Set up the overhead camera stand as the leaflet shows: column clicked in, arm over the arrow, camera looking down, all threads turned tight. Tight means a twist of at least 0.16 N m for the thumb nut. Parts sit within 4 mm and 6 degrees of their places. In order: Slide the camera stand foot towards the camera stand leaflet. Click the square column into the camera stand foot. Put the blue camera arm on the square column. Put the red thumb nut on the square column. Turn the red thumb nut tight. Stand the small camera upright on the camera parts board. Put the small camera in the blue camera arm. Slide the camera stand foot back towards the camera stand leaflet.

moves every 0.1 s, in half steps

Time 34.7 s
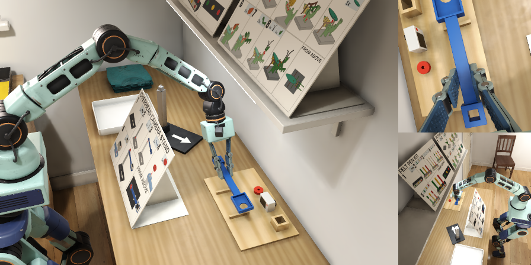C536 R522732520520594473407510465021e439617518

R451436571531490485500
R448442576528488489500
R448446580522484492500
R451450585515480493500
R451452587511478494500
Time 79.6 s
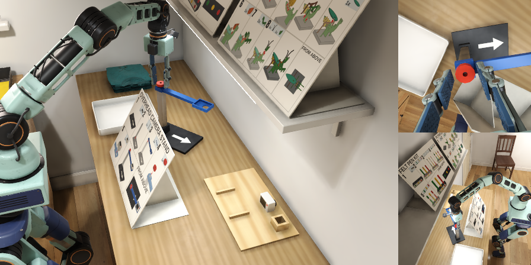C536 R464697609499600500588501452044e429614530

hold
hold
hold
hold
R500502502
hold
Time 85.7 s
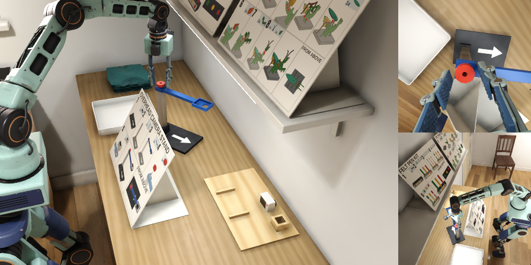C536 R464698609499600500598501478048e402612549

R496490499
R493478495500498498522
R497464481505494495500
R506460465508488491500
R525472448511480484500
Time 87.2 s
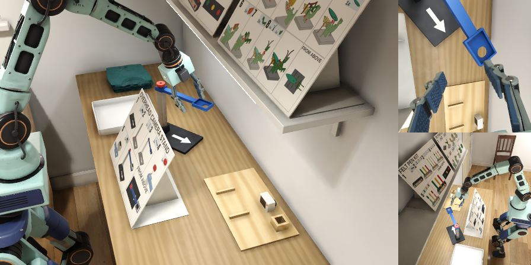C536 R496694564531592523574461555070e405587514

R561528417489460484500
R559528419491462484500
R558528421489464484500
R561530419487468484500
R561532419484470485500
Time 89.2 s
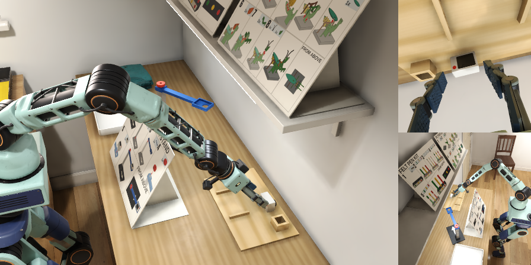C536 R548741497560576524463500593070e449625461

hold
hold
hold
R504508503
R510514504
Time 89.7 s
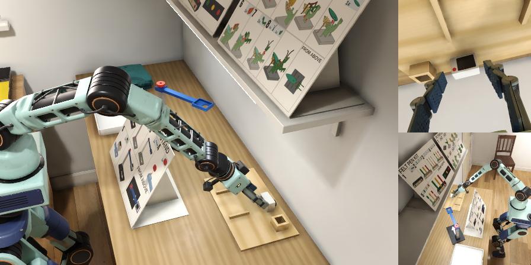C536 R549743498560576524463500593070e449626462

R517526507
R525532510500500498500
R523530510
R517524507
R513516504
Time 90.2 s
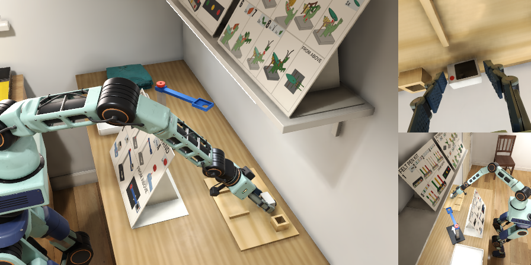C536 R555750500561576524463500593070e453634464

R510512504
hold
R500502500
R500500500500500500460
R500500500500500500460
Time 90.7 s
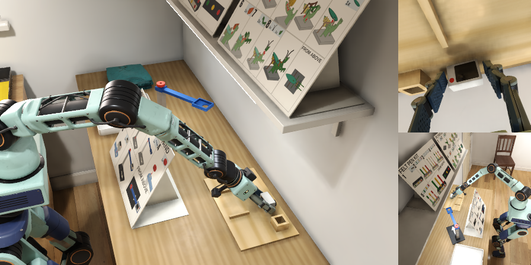C536 R556751500561576524463500593064e454636464

R500500500500500500460
R500500500500500500460
R500500500500500500490
R500500500500500500490
R500500500500500500490
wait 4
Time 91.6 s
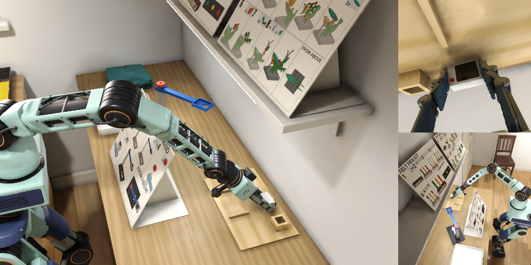C536 R556751500561576524463500593055e454636464

R500488500
R500474498498496502500
R503454494487488502500
R508442489477478502500
R510450488469468505500
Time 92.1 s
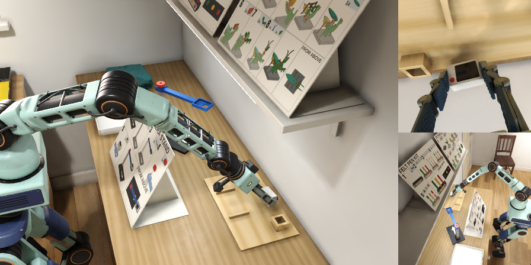C536 R556742499558578523455507589055e452630467

R511466482464462508500
R511478482462458508500
R511482482462454506500
R512484480463454504500
R510486479461454501500
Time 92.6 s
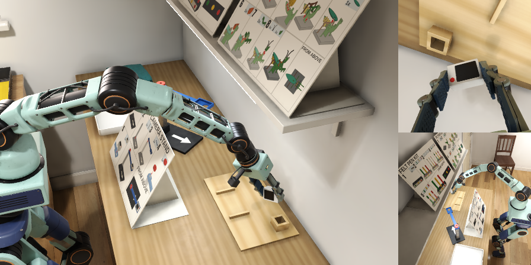C536 R559735494545588514423530557055e453630470

R507486481461452501500
R505486481461452501500
R506486479462452499500
R506488479462452498500
R503490480462456498500
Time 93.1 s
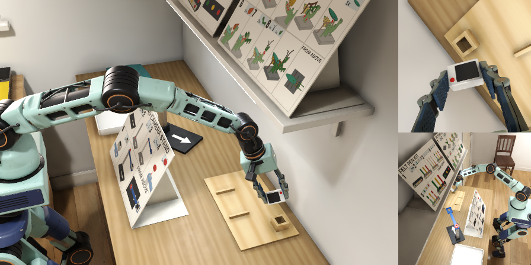C536 R561732488541591500409541503055e454631474

R503494480460458495500
R503496480458460495500
R503498480458460495500
R503498482459464493500
R503502482457468493500
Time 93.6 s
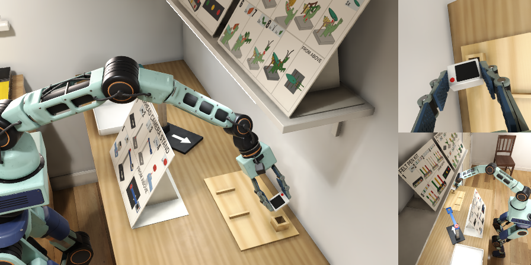C536 R562731483549586482419536454055e453628482

R502504486454472494500
R502506488454476496500
R500506490454478496500
R499510492456480497500
R501520494462484498500
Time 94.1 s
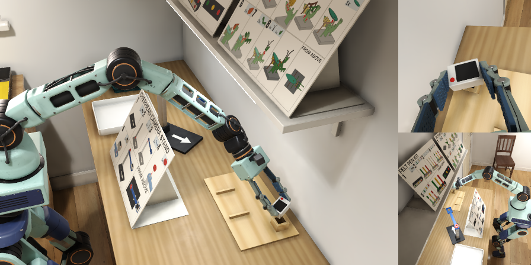C536 R562733480559571462435513425055e452630500

R501532494468490499500
R501532496480494499500
R500526500
R500514502
R500506500500500500500
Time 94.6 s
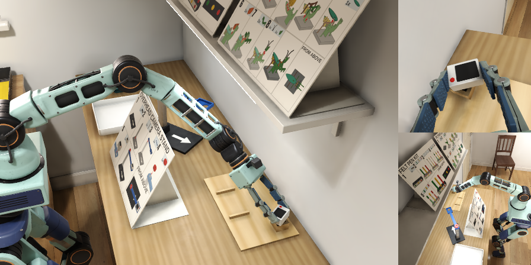C536 R562740479561564454439501421055e452639509

hold
hold
hold
R498504500501500496500
R496508499501500494500
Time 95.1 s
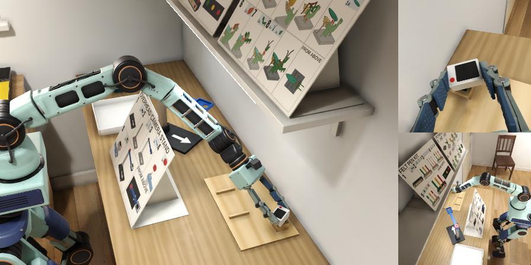C536 R562741479562564454439502421055e452639510

R498508500501500494500
R500508500
R500508500
R500508500
R500508500
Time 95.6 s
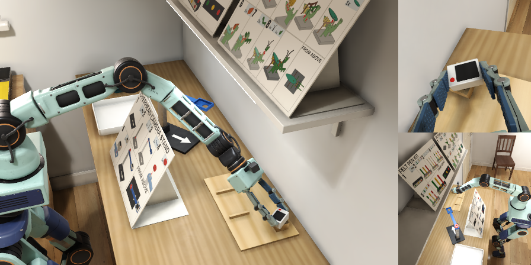C536 R562744479563562455439504421055e452641512

R500508500
hold
hold
hold
R500500502500500500515
hold
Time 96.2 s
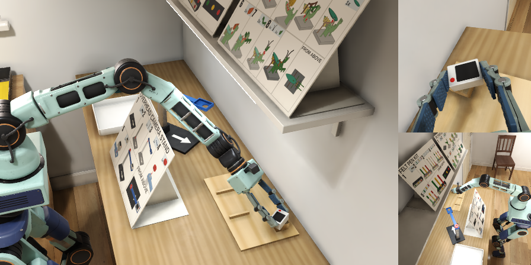C536 R562744479564562455440504420060e452642512

hold
R498502500
hold
hold
R500500500
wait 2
R493492505
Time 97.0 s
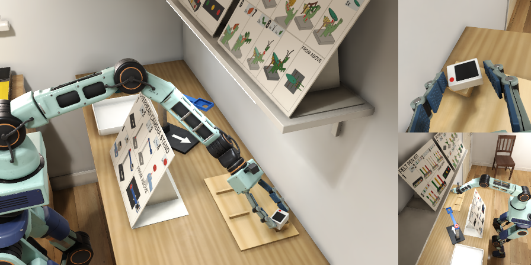C536 R562745479564562455440504420070e452642512

R484482511500500502484
R470466521504496503500
R459456525507490505500
R460458518512482510500
R468470507516474515500
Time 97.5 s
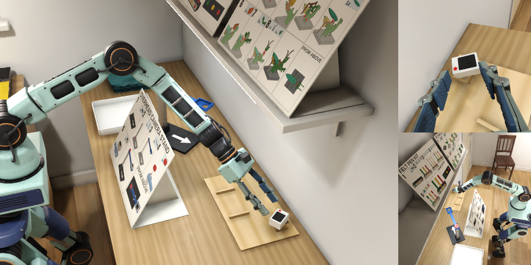C536 R554736484564567463446506416054e446628515

R474478498517470517500
R476480496518468515500
R481482491518466511500
R484488485517464509500
R492492478515462505500
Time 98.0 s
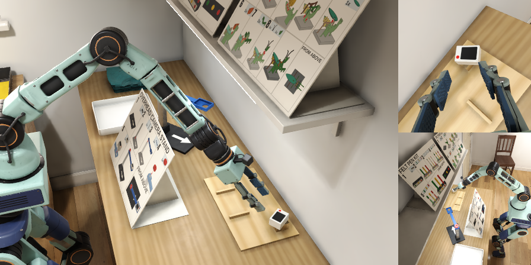C536 R548731483562578494473515405054e443615500

R497494473514460502500
R501496468513460498500
R504498464513460496500
R506498465512458492500
R506500466510458490500
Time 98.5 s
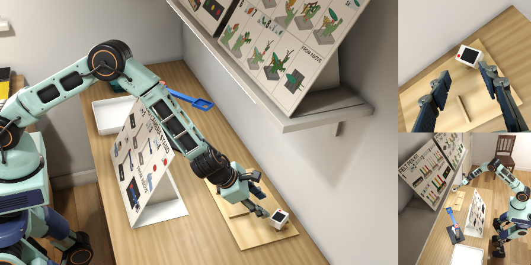C536 R549729474560575527511525404054e447617482

R507504471508458487500
R510508475505458483500
R514512478502458478500
R515512482500458474500
R515516484499458471500
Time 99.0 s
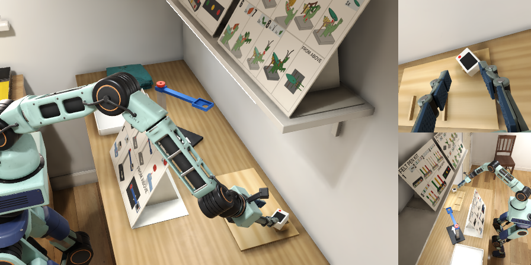C536 R551731468557565550548524415054e452632465

R516518487497460469500
R516518491498466467500
R514518492497470469500
R511512496498480477500
R506506499498488486500
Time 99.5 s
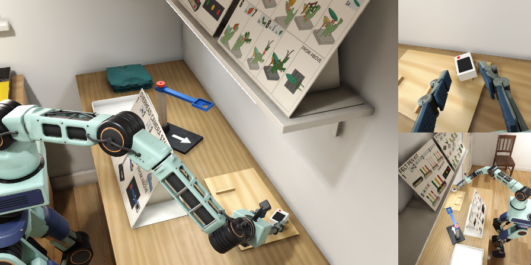C536 R555736465553551568578502437054e455651454

R502502500
hold
hold
R505504505
R512508512500500500500
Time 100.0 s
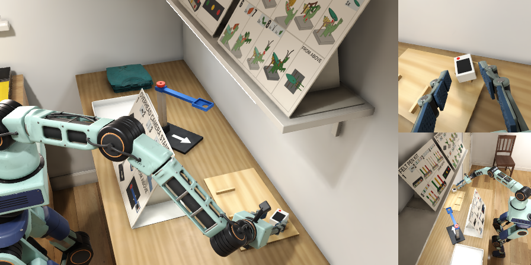C536 R556736466553550569579500439054e455653453

R520516526
R525522533
R521520530
R517518521
R514512515
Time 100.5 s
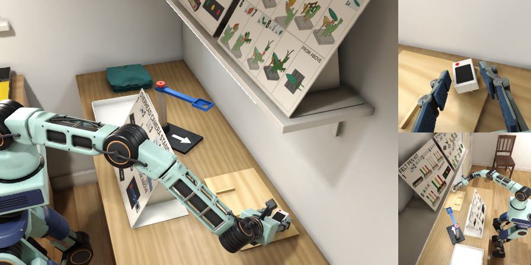C536 R562741473553550569579500439054e456661456

R510508512
hold
hold
R500500500
hold
R500500500500500500460
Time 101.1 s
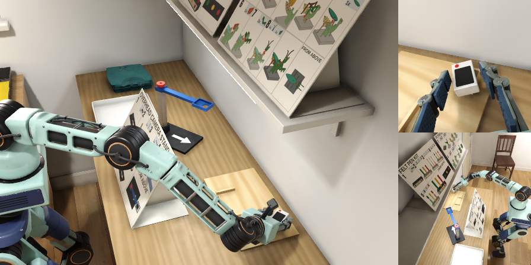C536 R563742474553550569579500439054e456663457

R500500500500500500460
R500500500500500500460
R500500500500500500460
R500500500500500500490
R500500500500500500490
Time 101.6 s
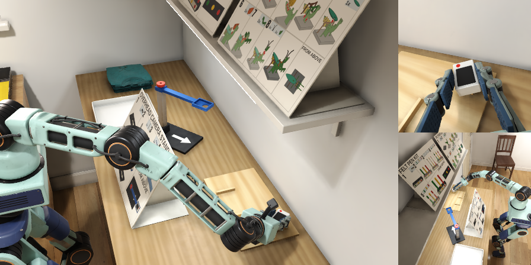C536 R563742474553550569579500439039e456663457

R500500500500500500490
hold
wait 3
R500488500
R500472502500500502500
R496446511499502508500
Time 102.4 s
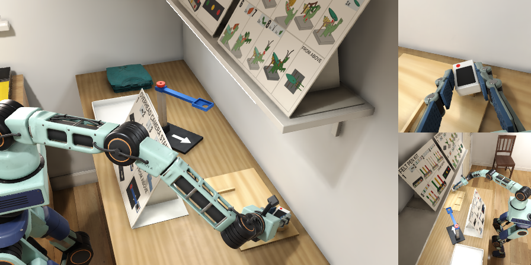C536 R563738474553551568579501439039e457660457

R494428525497506518500
R488422547495512530500
R483428564494518537500
R476434579492522533500
R473440585492528521500
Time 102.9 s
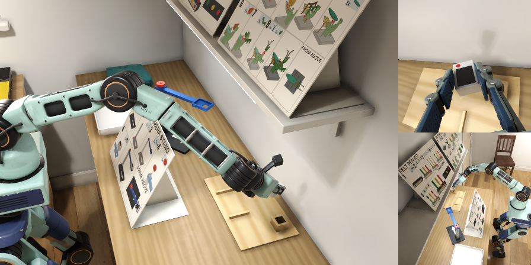C536 R558719490548566558566517426039e454633475

R468444590492530511500
R466450590491530503500
R464454591492530501500
R458458590494532501500
R456462592494532501500
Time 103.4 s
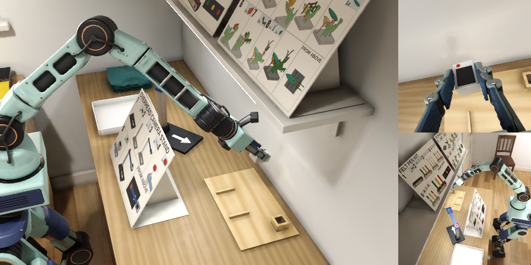C536 R548706515560571536540513409039e438606498

R452468593496530499500
R452472593498530500500
R448474591498532498500
R446474592497534495500e446470529
R444476588497534495500e458478521
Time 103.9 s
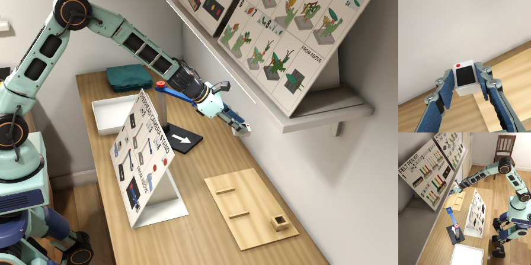C536 R534698540570570514510510401039e420595512

R445474586497536493500e459490538
R440476587495538493500
R438476587491538490500
R441476581491540490500
R444478576492540488500
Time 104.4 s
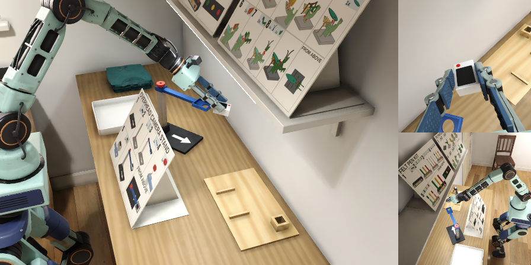C536 R517692563575564484475505403039e410596526

R445480572490540488500
R446480568488538486500
R446484564488536486500
R457498551490532488500
R467514539491524490500
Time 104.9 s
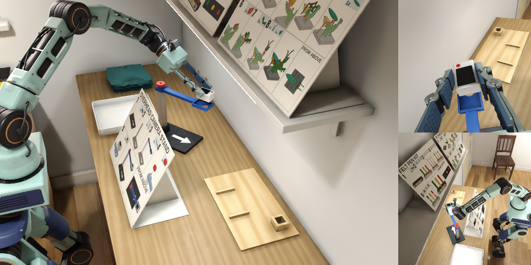C536 R503689580570554453445500417039e407612546

R482524521495512493500
R492524509499504496500
R500514500
hold
hold
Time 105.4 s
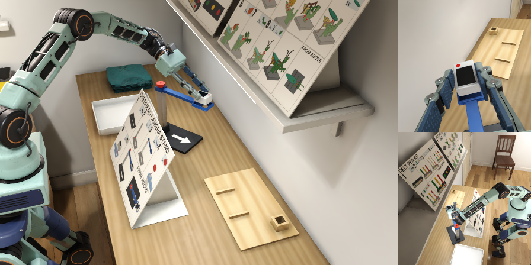C536 R501693581570551450442501419039e407620551

hold
R500500500
R500504502
R501508506
R501510504
R500510502
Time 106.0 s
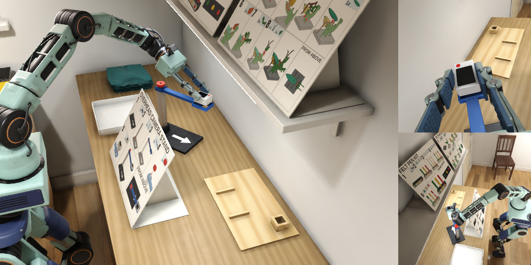C536 R502695582570551450442501419039e408621552

R500510500
R500512500
R500512500
R500510500
R500508502
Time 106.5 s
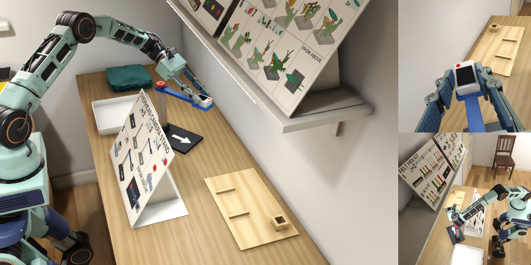C536 R502698582570551450442501419039e408622553

R501506504
hold
hold
hold
R500500500500500500515
hold
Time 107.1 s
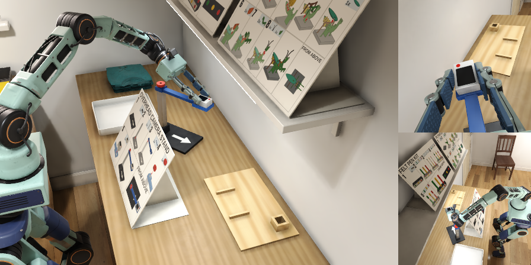C536 R502699583570551450442501419040e408623553

hold
hold
hold
hold
R493494507
R481486515
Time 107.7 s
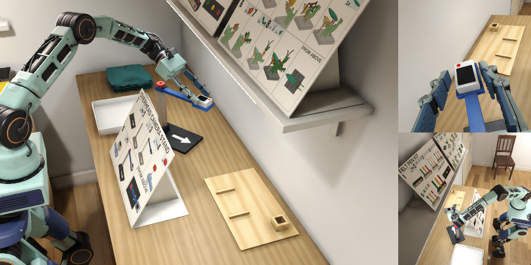C536 R501698584570551450442501419054e408623553

R461472528
R445460537502502500462
R434460539514502502500
R434468531528502505500
R438476520537502508500
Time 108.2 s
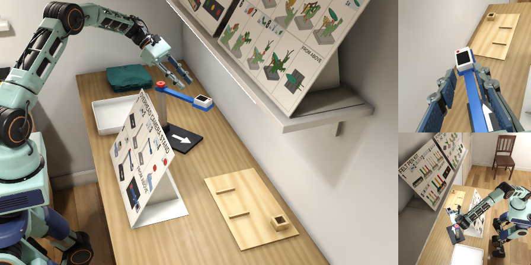C536 R485689593568559458441511420027e401615552

R447486513541504511500
R451490512543506511500
R451490512542506513500
R452490510542508513500
R451492512542510515500
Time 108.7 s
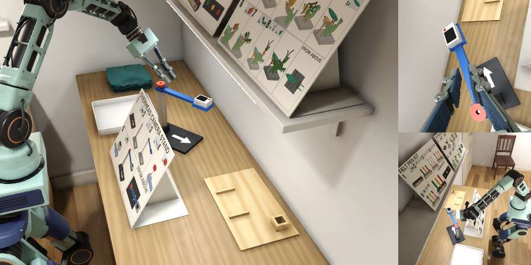C536 R471686596559579482434534433016e396597537

R449494514542516515500
R447498515542524513500
R446504517543532509500
R446510521541538507500
R448514521541544507500
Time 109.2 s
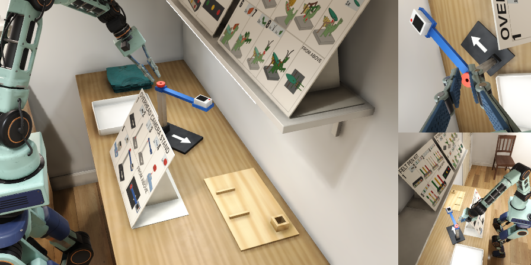C536 R456686601550587501417548471016e391589528

R450518522539548507500
R452524518537550508500
R457532517537552508500
R461542514535552510500
R466552510532552512500
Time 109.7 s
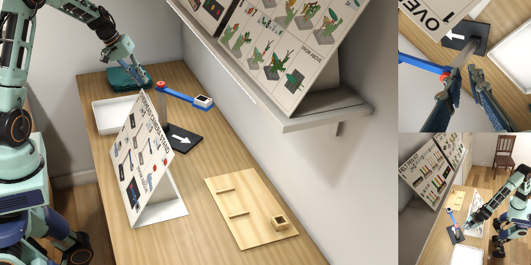C536 R444695605545589509414541530016e385588529

R473566505532554512500
R477576502531556511500
R486578502529556511500
R492580501525558510500
R498578502523560510500
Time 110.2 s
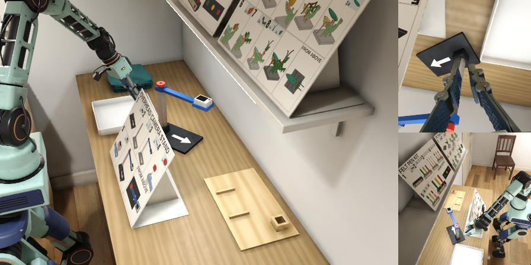C536 R440716606541591509442519579016e382595539

R502578502521560508500
R506576501519560505500
R510574502518558503500
R516572503516550501500
R520568503514540500500
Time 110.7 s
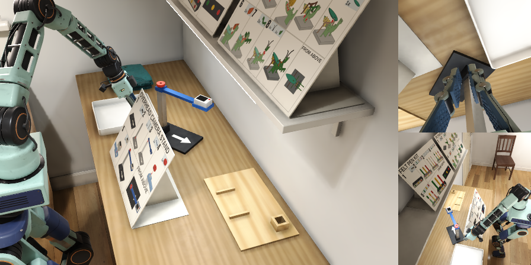C536 R443737607541591502490503599016e380609553

R524564502510528502500
R528556503504514501500
R524542502502506500500
R516528501
R508514499
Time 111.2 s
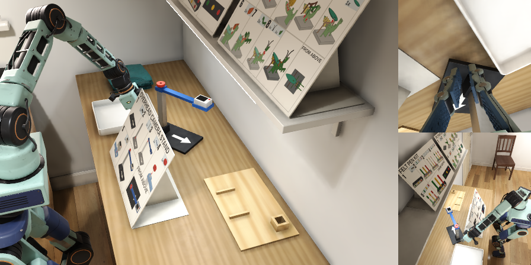C536 R449749607540592500501499600016e384620560

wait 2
R500500500
hold
R504502501
R508504501500498498500
R514506500
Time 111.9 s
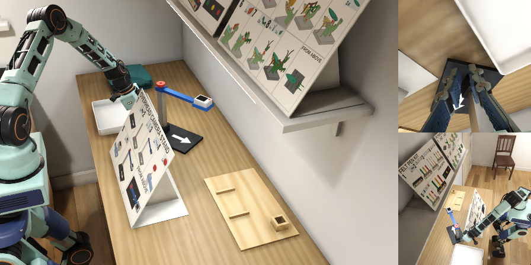C536 R450750608541591501500499600016e384621560

R518508499
R520506499500498500500
R518504501
R515500505500500500500
R519500505
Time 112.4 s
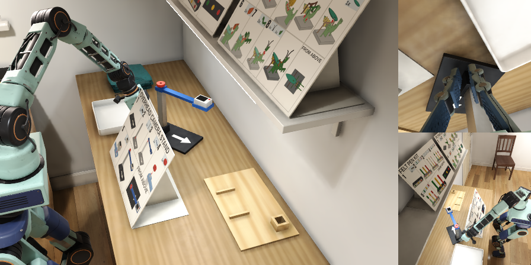C536 R454751608541591501499499600016e388623561

R526500504500504500500
R532500503500504498500
R545500508501504496500
R553500509501506496500
R557500510500506498500
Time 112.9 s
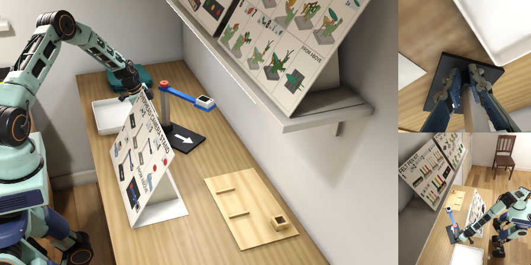C536 R459751610540592500502499600017e392626561

R552500507500506498500
R550500506501506496500
R550500506501506496500
R552500507501506496500
R552500507501506496500
